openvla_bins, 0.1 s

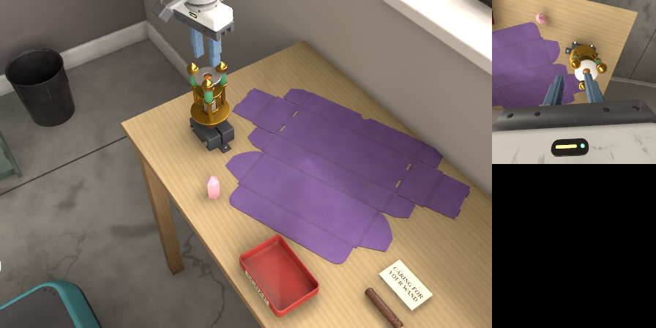R -77 -215 1006, 1 62 78, -76 -51 41, 34. Camera 926, -1 -62 -78

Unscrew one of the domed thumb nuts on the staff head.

129 128 128 127 129 130 79
